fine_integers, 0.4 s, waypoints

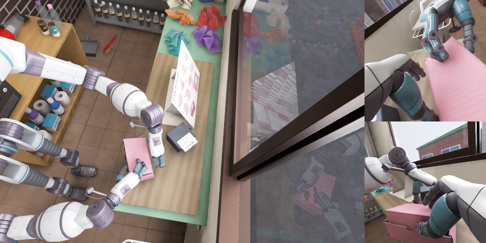R 555 20 933, -14 76 -63, 83 44 34, 49, tips 19 25 153, 30 93 155, 6 96 155. L 647 108 886, -5 -3 -100, -51 86 -1, 104, tips 22 4 153, 30 -120 155, 6 -120 154. Base. Camera 730 -200 1949, 3 44 -90, 98 16 11
55544,2036,93345,-11044,-21887,-9259,4863,1939,2548,15266,2967,9300,15473,592,9603,15514,64665,10767,88601,8228,-29762,324,10364,2242,399,15321,3010,-12012,15453,592,-11999,15445,0,0,0

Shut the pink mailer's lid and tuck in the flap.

54467,1490,91933,-11429,-21471,-7944,4761,2039,2449,15266,2963,9319,15476,492,9103,15314,64712,10778,88589,8231,-29764,329,10384,2142,404,15320,3018,-12021,15452,593,-12016,15446,-12,0,0
